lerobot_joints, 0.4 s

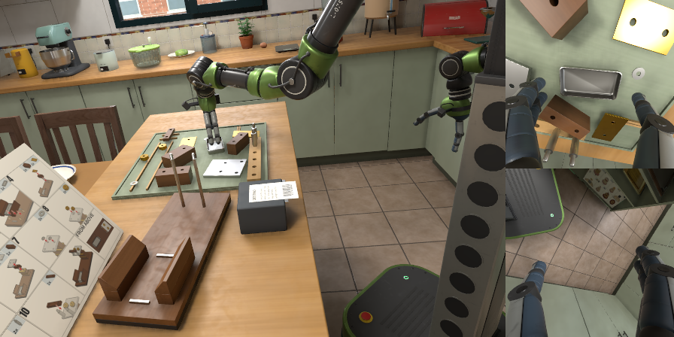R joints 3 -53 126 0 -88 0, 152 -224 856, 42 -2 -91, 91 -4 42, 126, tips 0 -75 146, 12 74 147, -12 74 147. L joints 15 26 69 29 -67 131, 666 332 927, 0 0 -100, 87 -49 0, 126, tips 0 73 145, 12 -71 146, -12 -71 146. Torso joints 737. Base. Camera -347 909 1386, 72 -51 -47, -63 -77 -11
{"right_j1.pos": 2.7, "right_j2.pos": -52.8, "right_j3.pos": 126.1, "right_j4.pos": 0.0, "right_j5.pos": -88.5, "right_j6.pos": 0.2, "right_grip.pos": 100, "right_thumb_x.pos": 0.0, "right_thumb_y.pos": -74.9, "right_thumb_z.pos": 145.6, "right_index_x.pos": 11.5, "right_index_y.pos": 73.7, "right_index_z.pos": 146.7, "right_middle_x.pos": -11.5, "right_middle_y.pos": 73.7, "right_middle_z.pos": 146.7, "left_j1.pos": 15.4, "left_j2.pos": 26.1, "left_j3.pos": 68.7, "left_j4.pos": 29.2, "left_j5.pos": -67.1, "left_j6.pos": 130.5, "left_grip.pos": 100, "left_thumb_x.pos": 0.0, "left_thumb_y.pos": 72.5, "left_thumb_z.pos": 145.5, "left_index_x.pos": 11.5, "left_index_y.pos": -71.0, "left_index_z.pos": 146.4, "left_middle_x.pos": -11.5, "left_middle_y.pos": -70.9, "left_middle_z.pos": 146.4, "t1.pos": 737.5, "forward.pos": 0.0, "left.pos": 0.0, "turn_left.pos": 0.0}

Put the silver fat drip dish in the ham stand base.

{"right_j1.pos": 2.6, "right_j2.pos": -52.8, "right_j3.pos": 126.1, "right_j4.pos": 0.0, "right_j5.pos": -88.5, "right_j6.pos": 0.2, "right_grip.pos": 100, "right_thumb_x.pos": 0.0, "right_thumb_y.pos": -74.8, "right_thumb_z.pos": 145.6, "right_index_x.pos": 11.5, "right_index_y.pos": 73.6, "right_index_z.pos": 146.8, "right_middle_x.pos": -11.5, "right_middle_y.pos": 73.6, "right_middle_z.pos": 146.8, "left_j1.pos": 15.6, "left_j2.pos": 26.3, "left_j3.pos": 62.5, "left_j4.pos": 31.4, "left_j5.pos": -61.9, "left_j6.pos": 126.9, "left_grip.pos": 100, "left_thumb_x.pos": 0.0, "left_thumb_y.pos": 72.1, "left_thumb_z.pos": 144.8, "left_index_x.pos": 11.5, "left_index_y.pos": -71.4, "left_index_z.pos": 146.2, "left_middle_x.pos": -11.5, "left_middle_y.pos": -71.3, "left_middle_z.pos": 146.2, "t1.pos": 737.5, "forward.pos": 0.2, "left.pos": -0.1, "turn_left.pos": 0.0}
